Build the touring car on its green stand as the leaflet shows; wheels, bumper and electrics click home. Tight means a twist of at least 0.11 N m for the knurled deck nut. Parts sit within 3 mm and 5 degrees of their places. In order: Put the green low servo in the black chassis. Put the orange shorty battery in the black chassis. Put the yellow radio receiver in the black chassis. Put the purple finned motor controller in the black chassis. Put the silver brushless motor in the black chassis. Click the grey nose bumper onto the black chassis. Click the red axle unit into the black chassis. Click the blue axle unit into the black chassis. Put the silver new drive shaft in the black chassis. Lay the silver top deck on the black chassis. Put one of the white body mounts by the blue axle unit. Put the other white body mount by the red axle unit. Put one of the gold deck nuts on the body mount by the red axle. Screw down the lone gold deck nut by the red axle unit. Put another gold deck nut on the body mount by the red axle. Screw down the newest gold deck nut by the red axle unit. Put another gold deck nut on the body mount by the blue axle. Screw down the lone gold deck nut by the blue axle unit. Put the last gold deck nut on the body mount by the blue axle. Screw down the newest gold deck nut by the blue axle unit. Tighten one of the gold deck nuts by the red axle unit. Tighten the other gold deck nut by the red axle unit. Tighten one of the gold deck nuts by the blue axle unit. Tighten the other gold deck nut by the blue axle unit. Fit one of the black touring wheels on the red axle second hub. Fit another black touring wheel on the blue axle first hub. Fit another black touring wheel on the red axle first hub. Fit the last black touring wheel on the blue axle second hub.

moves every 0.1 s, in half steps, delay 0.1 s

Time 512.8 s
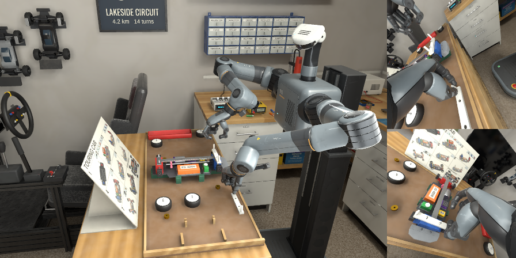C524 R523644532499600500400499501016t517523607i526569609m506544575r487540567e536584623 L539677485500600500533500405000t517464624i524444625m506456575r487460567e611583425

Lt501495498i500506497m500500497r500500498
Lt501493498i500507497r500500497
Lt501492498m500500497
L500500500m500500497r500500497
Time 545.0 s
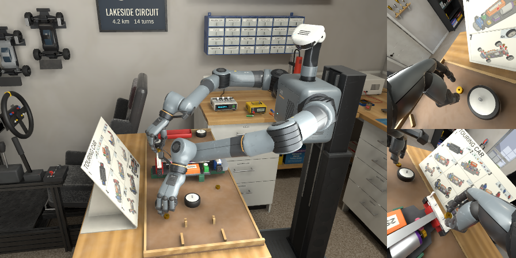C524 R459654525500600501421501438004t517532623i525562624m506545563r486543557e533596612 L475674450501600499538501592018t517478623i526431625m506456575r487460567e567598443

hold
hold
R500500500
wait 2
R500502502
R500506502498502498500
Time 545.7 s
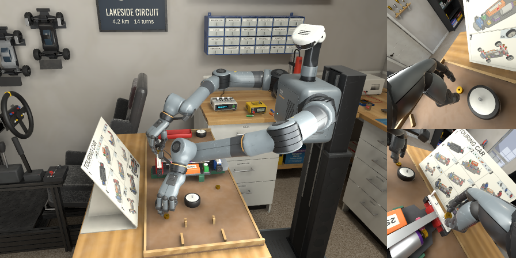C524 R459655524499600500421500438004t517532623i525562624m506545563r486543557e533597612 L475674450500600499538501592018t517478623i526430625m506456575r487460567e567598443

R500510502e498498500
R500510500
R500510500
R500510500
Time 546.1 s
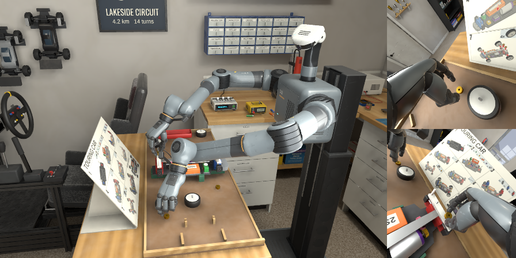C524 R459657525501600499421500439004t517532623i525562624m506545563r486543557e533597612 L475674450501600499538501592018t517478623i526430625m506456575r487460567e567598443

R500508500
R500506500
hold
hold
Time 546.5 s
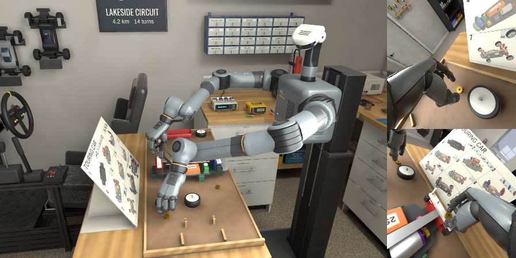C524 R459658525500600499421500439004t517532623i525561624m506545563r486543557e533598612 L475673450500600499538501592018t517478623i526430625m506456575r487460567e567598443

R500504500498514500500
R502504500498530500500
R502504502500536500500
R500504500502536500500
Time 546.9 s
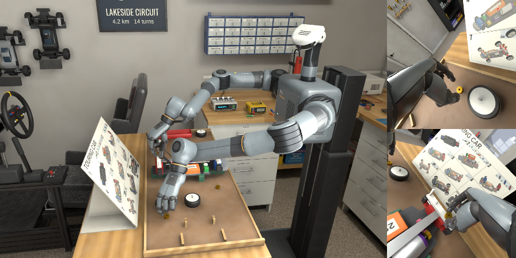C524 R459658525500600498413499450004t517532623i525561624m506545563r486543557e533598612 L475674450500600499538501592018t517478623i526430625m506456575r487460567e567598443

R502504500502536500500
R502504502500536500500
R500504500500534500500
R500504500500532500500t502507498i500494498e498498479
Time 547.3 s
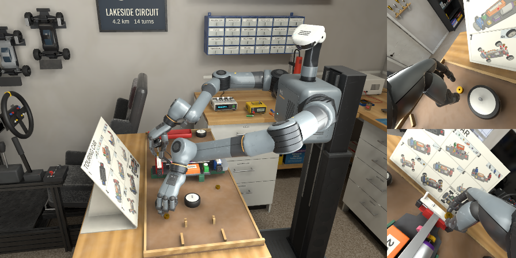C524 R460658525500600498403499474004t517532623i525561624m506545563r486543557e532598610 L475674450500600499538501592018t517478623i526430625m506456575r487460567e567598443

R500504500500522500500t501503499i500498499
R500504500t500499500i500501500
Rt500499500i500502500
Rt500498500i500502500
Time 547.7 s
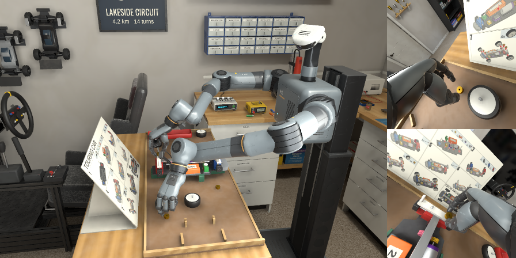C524 R460658525500600498401499487006t516531623i525562624m506545563r486543557e532598607 L475674450500600499538501592018t517478623i526430625m506456575r487460567e567598443

Rt500498500i500502500
Rt500496500i500504500
Ri500502500
Rt501496500i500502500m500499505r500498504
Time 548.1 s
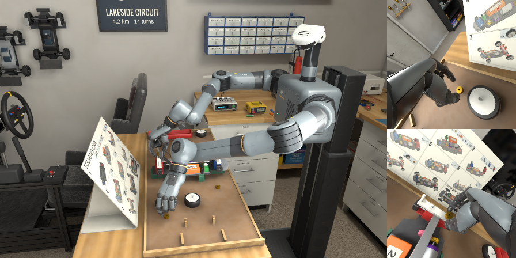C524 R460658525500600498401500487011t516528623i525566624m506545563r486543557e532598607 L475674450500600499538501592018t517478623i526430625m506456575r487460567e567598443

Ri500501501m500498507r500498506
Rm500498508r500498507
Ri500501501m500500506r500499505
Rm500501505r500499504
